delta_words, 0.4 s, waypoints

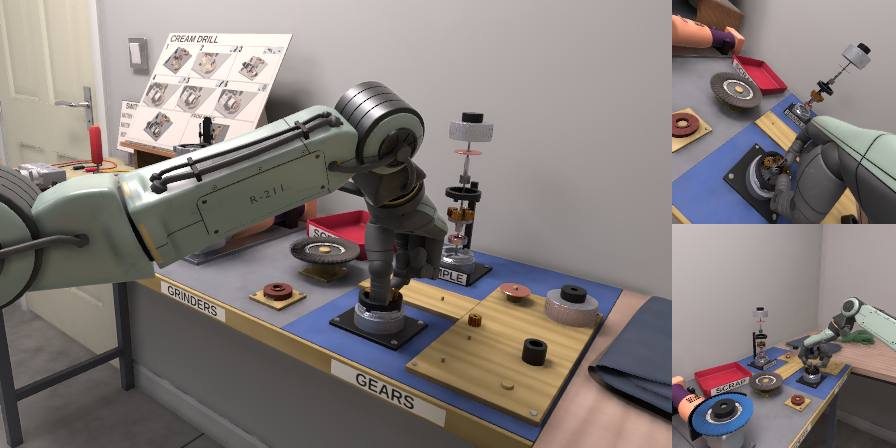R 86 286 610, 0 100 0, 50 0 87, 3, tips 22 40 128, 24 72 130, 8 52 81, -13 50 71. Base. Camera 324, 1 30 95, 100 -5 0

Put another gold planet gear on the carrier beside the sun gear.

R down 1 tipaway 0 open 1t500499500i500501500m500500500r500500500 B500500500
